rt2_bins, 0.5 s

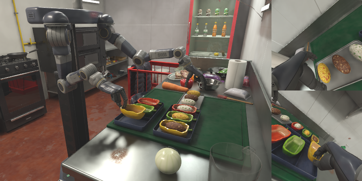R 466 -228 977, 36 -1 -93, 93 -2 36, 1, tips 15 40 125, 24 56 126, 6 57 125, -10 43 56, -22 42 51. L 722 239 971, 0 0 -100, -100 -8 0, 92, tips 16 7 124, 24 -100 125, 6 -100 125, -10 -41 66, -21 -39 60. Base. Camera 890 -904 1350, -43 83 -35, 89 46 -1

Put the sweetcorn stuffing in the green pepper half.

0 128 128 101 128 128 128 255 128 128 128 128 128 128 128 128 128 128 128 128 128 128 128 127 128 95 128 126 128 11 128 128 128 128 128 128 128 128 128 128 128 128 128 128 128 128 128 128
